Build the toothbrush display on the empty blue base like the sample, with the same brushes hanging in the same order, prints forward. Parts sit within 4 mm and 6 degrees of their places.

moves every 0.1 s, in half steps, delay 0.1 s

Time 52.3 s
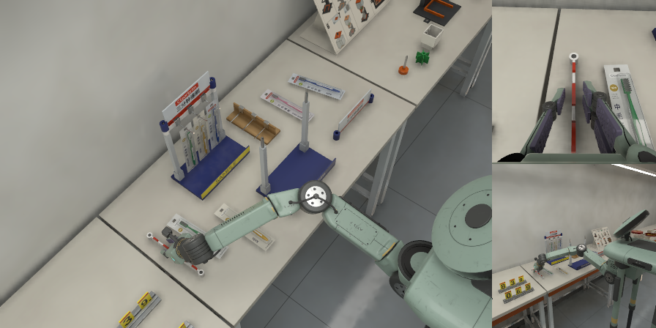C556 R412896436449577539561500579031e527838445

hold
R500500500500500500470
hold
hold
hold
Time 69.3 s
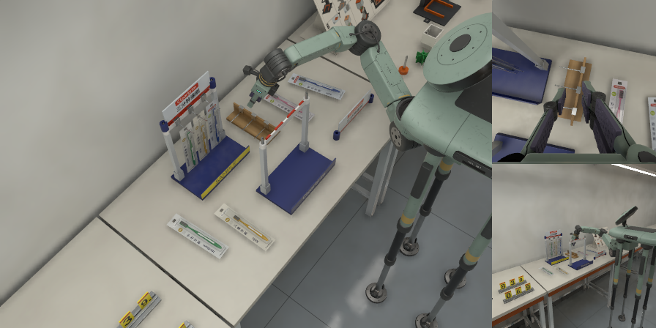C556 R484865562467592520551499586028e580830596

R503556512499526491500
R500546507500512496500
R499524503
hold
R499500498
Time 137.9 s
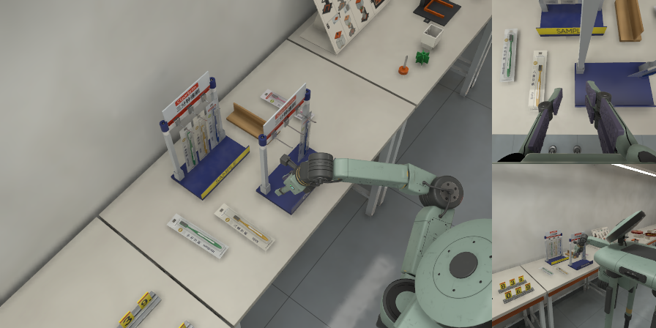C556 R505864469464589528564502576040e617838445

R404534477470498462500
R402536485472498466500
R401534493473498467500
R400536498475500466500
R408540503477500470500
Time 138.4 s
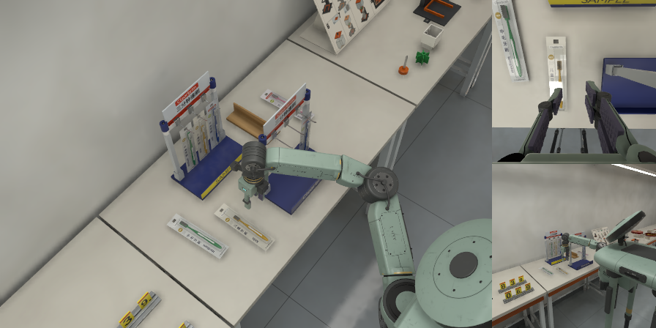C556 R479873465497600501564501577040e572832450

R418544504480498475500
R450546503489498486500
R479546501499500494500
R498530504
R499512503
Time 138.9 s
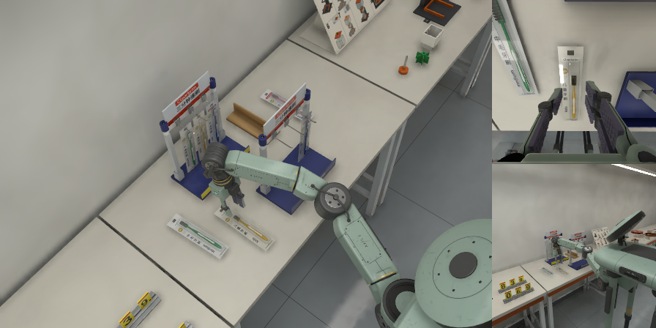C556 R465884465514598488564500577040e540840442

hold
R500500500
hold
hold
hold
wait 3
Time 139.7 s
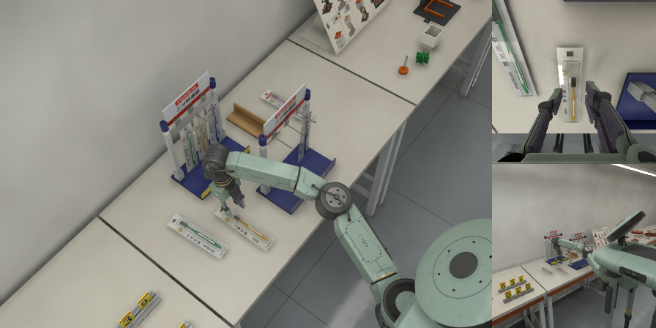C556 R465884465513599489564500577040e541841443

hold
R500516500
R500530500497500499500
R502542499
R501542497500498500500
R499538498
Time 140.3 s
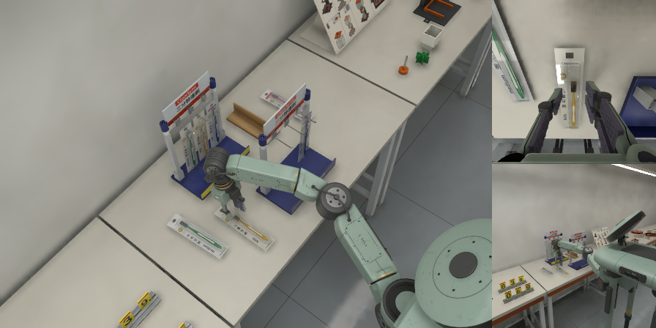C556 R465891465513598488564501577040e542843444

R500528500
R500516500
hold
hold
R500500500500500500482
hold
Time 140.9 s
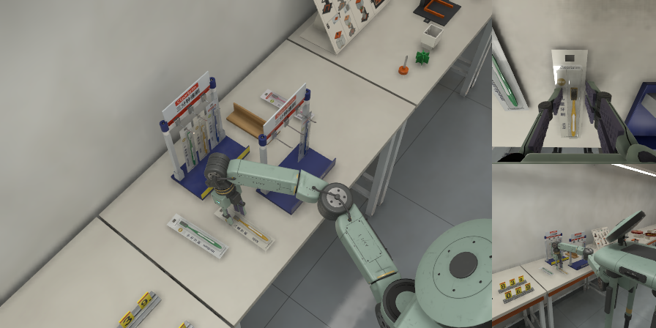C556 R465896465513598489563500577040e543846445

hold
hold
hold
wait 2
R500500500500500500496
hold
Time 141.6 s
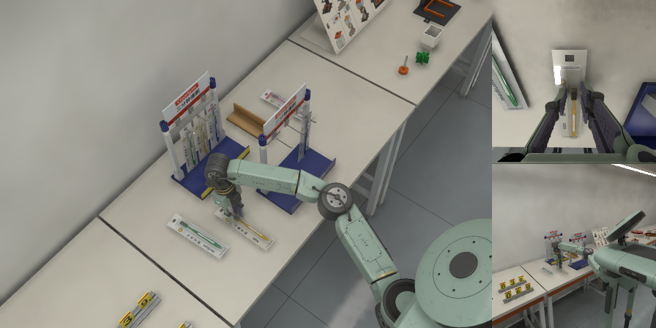C556 R465896465513598489563500577024e543846445

hold
hold
hold
R501472502
R506446501501500502500
R523426495508502509500
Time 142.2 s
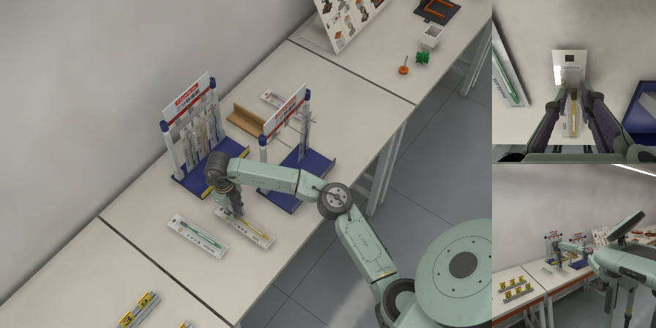C556 R465892465513598489563500577024e542845445

R547426492514502519500
R570436492523504530500
R582454492527504535500
R592458493530506538500e681484515
R597454497534508540500e676516507
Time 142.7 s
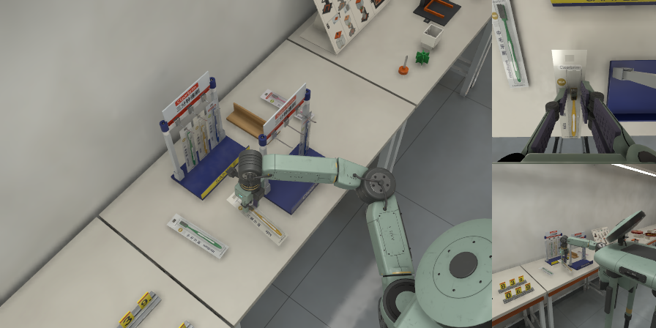C556 R481876463490599508566500576024e571833450

R600452502538510542500e678526491
R597452508538510542500
R596450518539512544500
R591450526538512542500
R586454536537508541500
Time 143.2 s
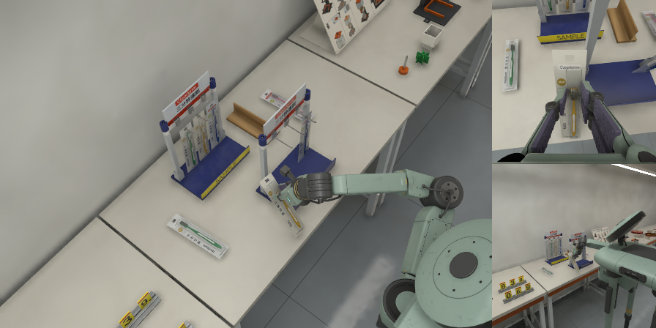C556 R507863466456578544572502569024e617838445

R584456549540504541500
R584456561539498544500
R580460568538492542500
R570464575536486539500
R561470580534484536500
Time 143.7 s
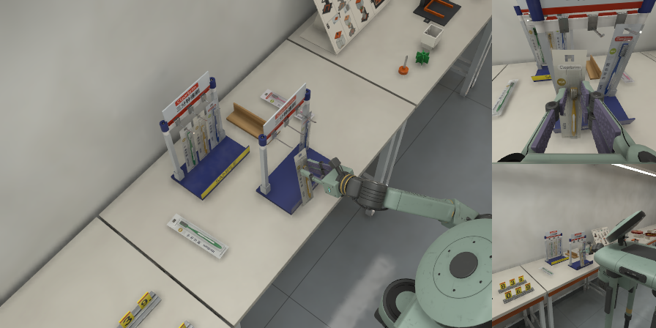C556 R529852480432537564570505571024e648865428

R535480568526488526500
R502492548513494513500
R484498527
R487500513
R494500506
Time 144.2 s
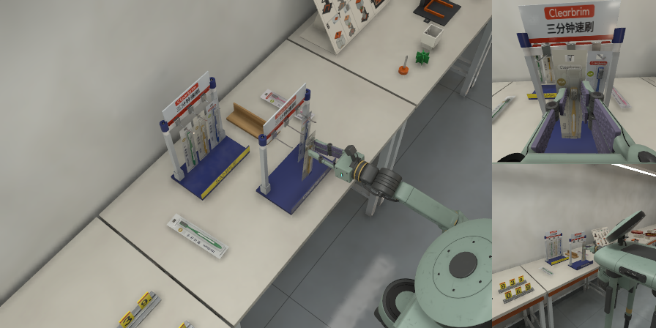C556 R533848493423517562563505577024e650885423

R497502502501500502500
R498502501
hold
hold
R490504506
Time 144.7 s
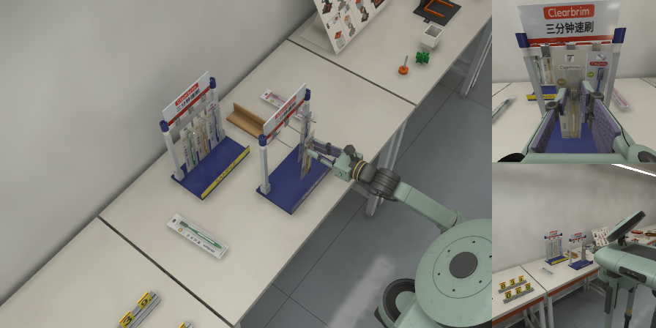C556 R532848494423516562564505577024e649886423

R478508514
R476510515e483496518
R484506512e488496512
R489504509e492498510
R489506509
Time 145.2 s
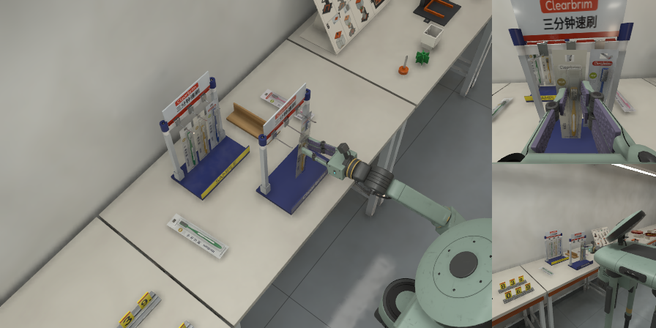C556 R528850497423516562564505577024e646885427

R487504513
R483500515
R479500515
R481500514
R484502512
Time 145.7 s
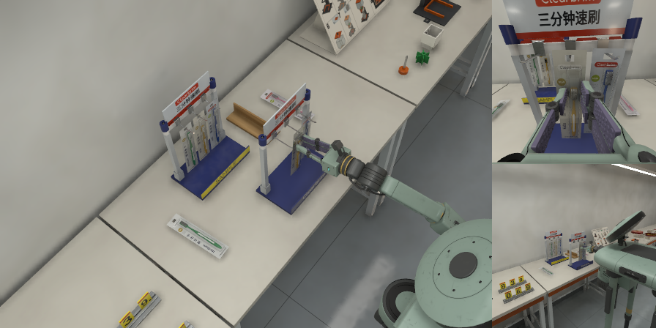C556 R524850500423516562564505577024e643885430

R490502511
R494502506
hold
hold
hold
R500500500498500501512
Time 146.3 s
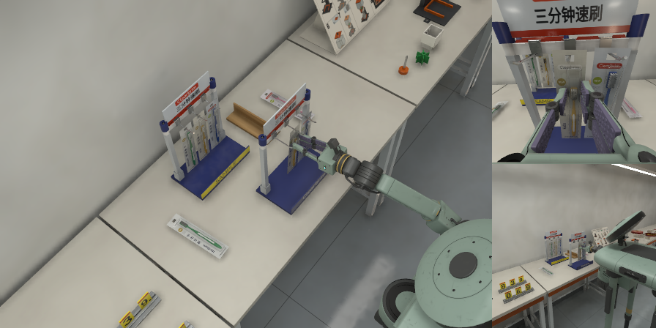C556 R522851502423516562564505577024e641885432

hold
hold
hold
hold
hold
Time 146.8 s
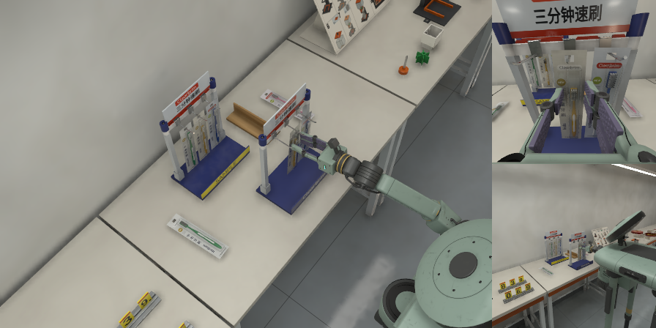C556 R522851502423516562564506577036e641885432

hold
hold
R520500483502500499500
R533502463501500497500
R517510440496502490500e526484477
R478520427489502483500e511458503
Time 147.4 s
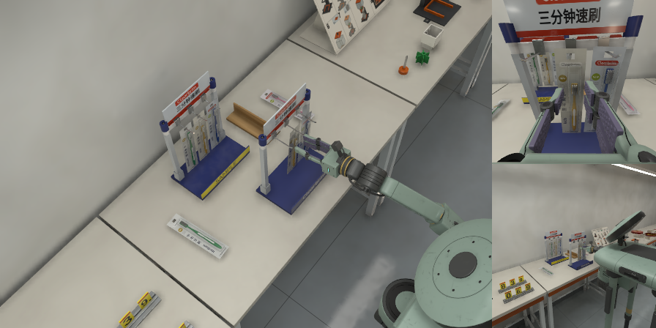C556 R524851500423516562564505577036e644886429

R444528424485500476500
R423532428480500472504
R415530430479500470500
R412528434479500470500
R410524438476500468500
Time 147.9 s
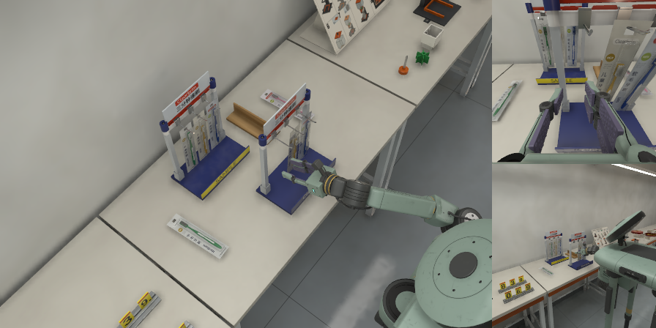C556 R511858480430540559565502576040e637870438

R406522443472500466500
R403518449467496462500
R400514456464494461500
R395514464468494463500
R396518472474496469500
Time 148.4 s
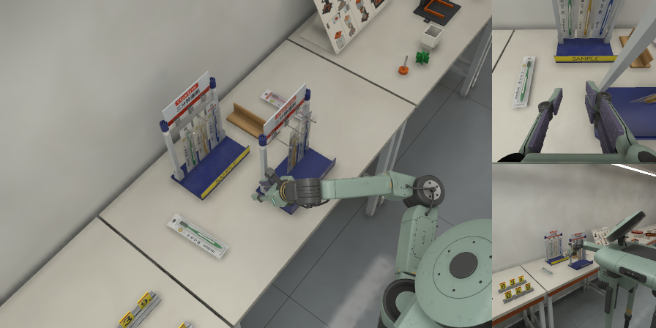C556 R486863465448574542564501577040e603846452

R395522478479496473500
R394526481481496477500
R391528483484496477500
R393530486485496479500
R396532487488496481500
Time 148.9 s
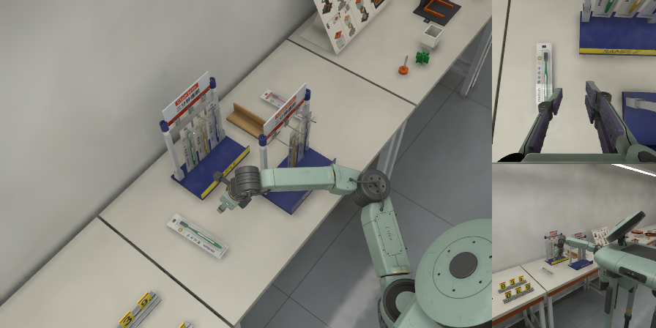C556 R461868460467591524562502579040e563839450

R397534489489496483500
R400540491492496484500
R410546495493496485500
R440550497496498490500
R473546502
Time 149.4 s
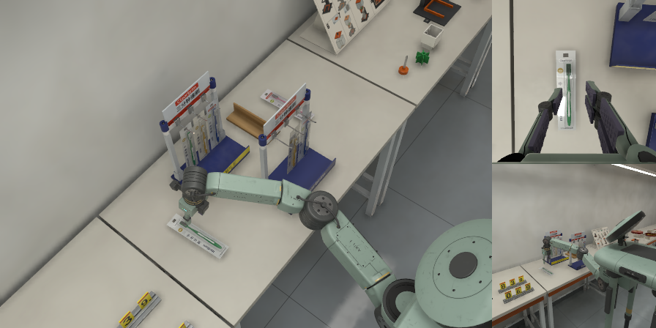C556 R431878456485598511558500581040e526842433

R493530507501500502500
hold
hold
hold
hold
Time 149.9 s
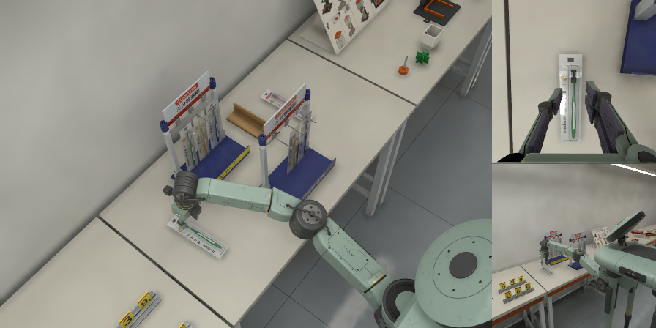C556 R428885456486599510558500581040e522845431

hold
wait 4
R498514501
R497530502
R498540504
R499542503
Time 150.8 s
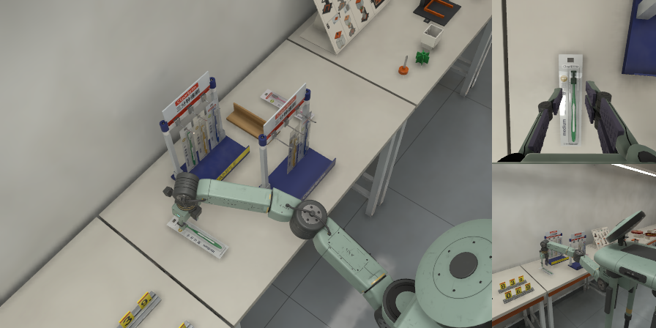C556 R427887456486598510558500581040e522846431

R498536501
R498528501500498500500
R498516501
hold
hold
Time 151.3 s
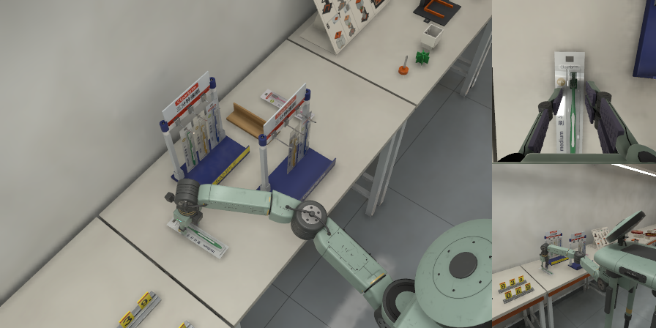C556 R427896457486599510557500582040e523851433

R499500498500500500482
R500500500
hold
hold
hold
hold
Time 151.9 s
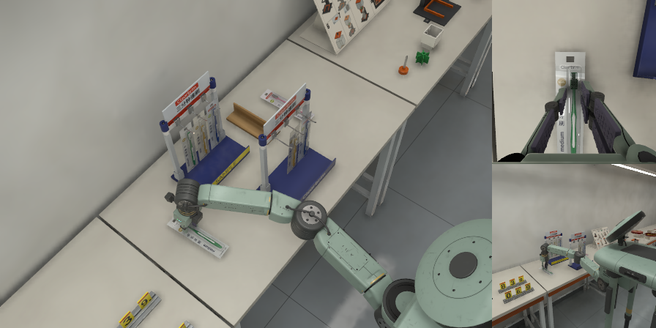C556 R427896457486599510557500582025e523851433

hold
R500500500500500500496
hold
hold
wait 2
R500474500
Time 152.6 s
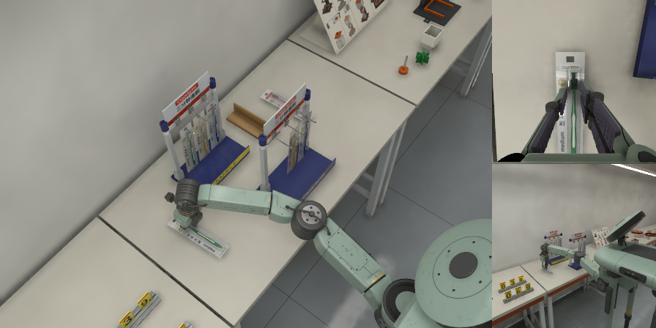C556 R427896457486599510557500582024e523851433

R503446498503500501500
R521428492511496510500
R541428486518490517500
R559440485524488523500
R564460482525488525500
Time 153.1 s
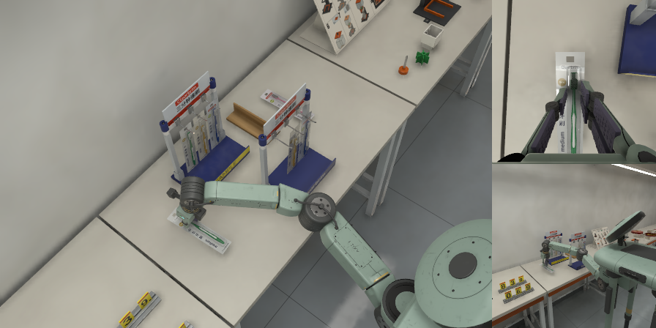C556 R431883455479596517555497584024e532843438

R571468482528486527500e627484553
R580462486532486532500e636490545
R590454487533488538500
R596448495530492540500
R597444506528496541500
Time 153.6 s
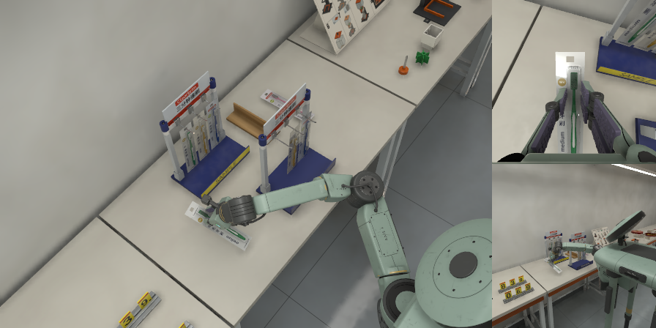C556 R451872451451578538547487587024e567838451

R591442519522502543500
R589440530516508544500
R587444542510512543500
R590450550509512541500
R593460551511512540500
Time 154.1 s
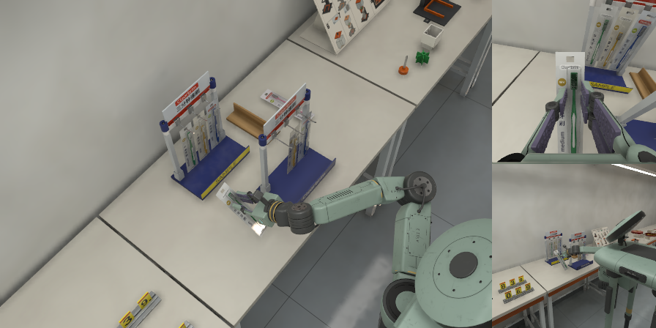C556 R475857456428545553555491583024e604846452

R596470549514510538500
R598480545515508535500
R602488543517506534500e607616434
R602494540517504532500
R604496539519504531500
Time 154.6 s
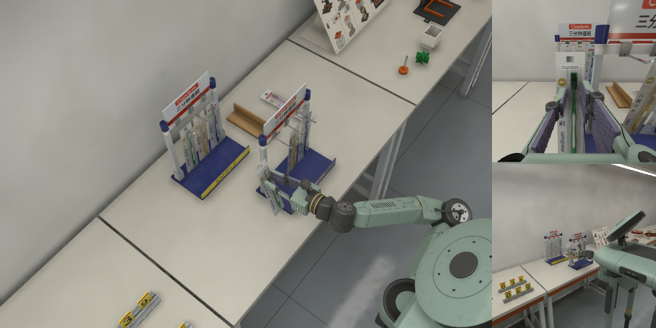C556 R501849468422512562563501578024e634872440

R600500540519502531500e555648398
R585504539519502526500e519652406
R544504536513502518500e481612450
R503502531505502509500e464566494
R489502521e464538510
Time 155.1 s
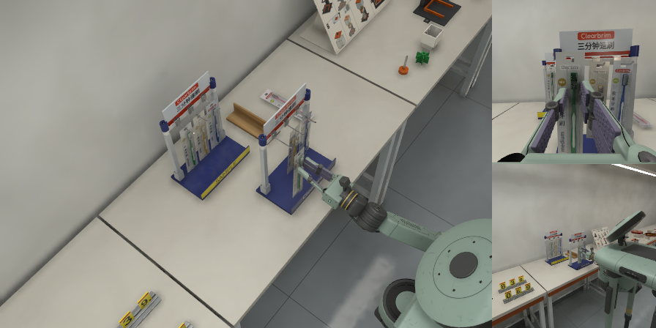C556 R524849478424483563563504577024e644907418

R493500511e476524507
R498500504501500502500e484518501
Re487514498
hold
hold
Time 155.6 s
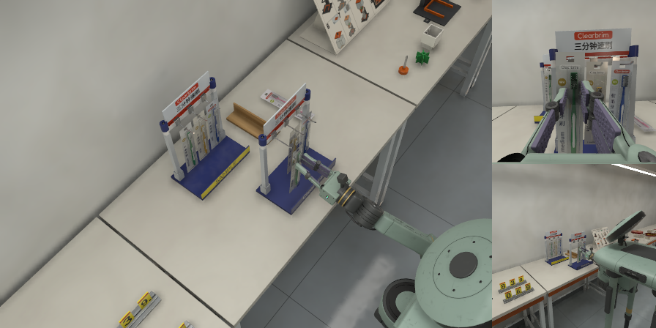C556 R522849481425481563564505577024e638914419

R489504509e479516508
R479510520e461528512
R479512520e464524510
R484508512
R487504510
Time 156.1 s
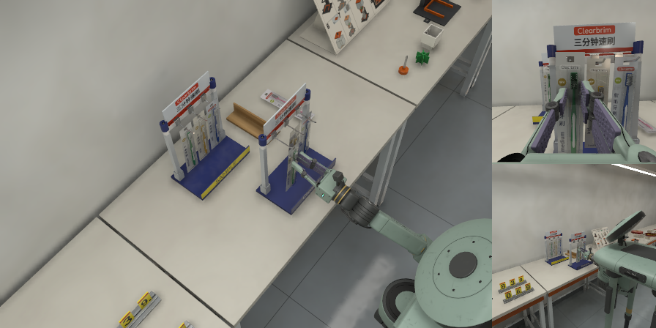C556 R520851484425481563564505577024e632918421

R487504510
R487504513
R482502513
R479500515
R479500515e474506516
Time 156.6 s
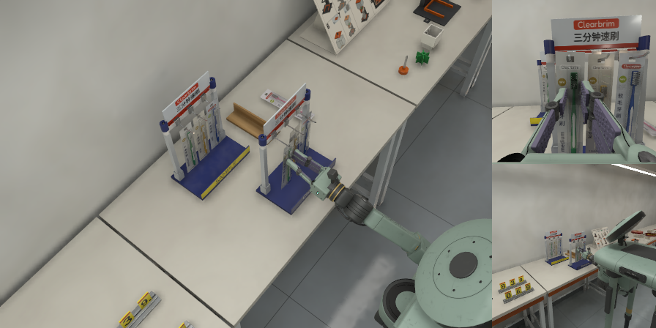C556 R516852488425481563564505577024e628919423

R485502514e473512510
R490502511e476514503
R494502506
hold
hold
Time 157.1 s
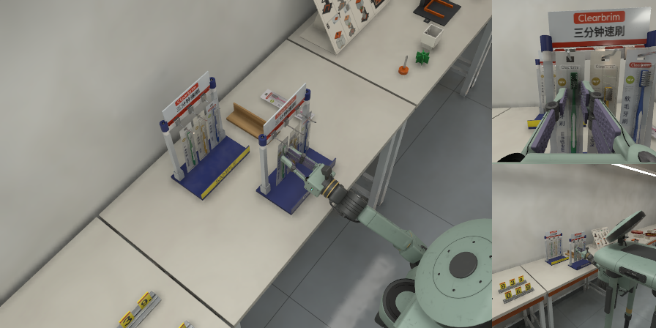C556 R512852491425481563564505577024e623921426

hold
R500500500500500500512
hold
hold
hold
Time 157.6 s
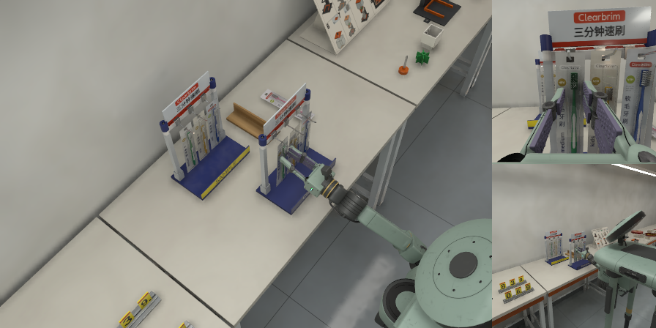C556 R512852491425481563564505577035e623921426

hold
hold
hold
hold
R516500488
R531500474
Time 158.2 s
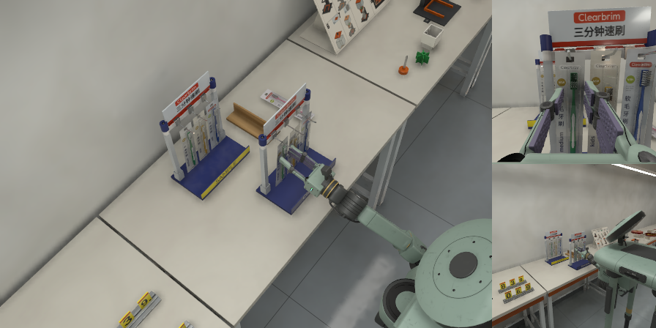C556 R512852491425481563564505577036e623921426

R545496463
R549494458499500498500e546498464
R542492465e543492471
R529492475
R514496489
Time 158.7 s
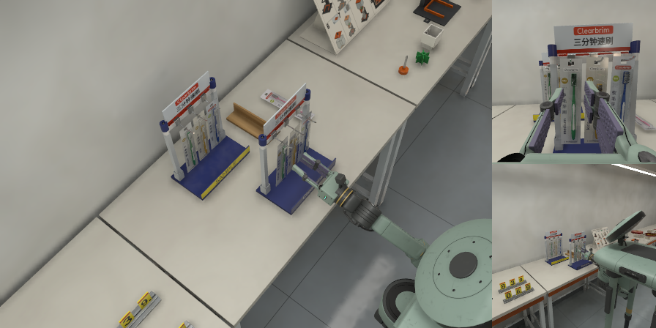C556 R522851482425481564564505577036e631922417

hold
hold
hold
hold
hold
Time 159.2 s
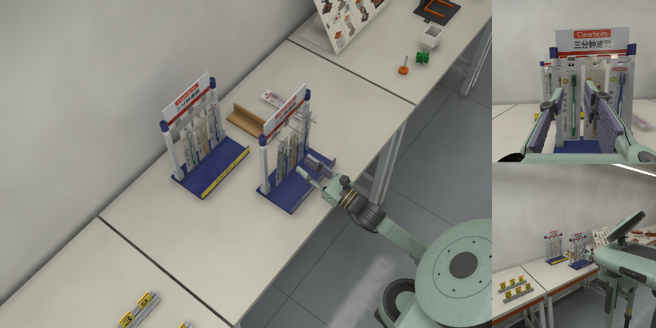C556 R524851480425482563564505577036e633922416

hold
hold
hold
hold
hold
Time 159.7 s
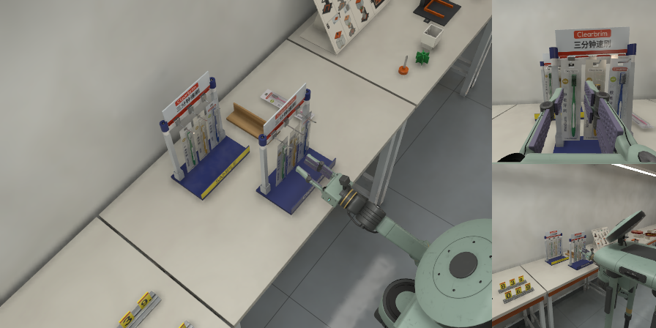C556 R524851480425482563564505577036e633922416

done
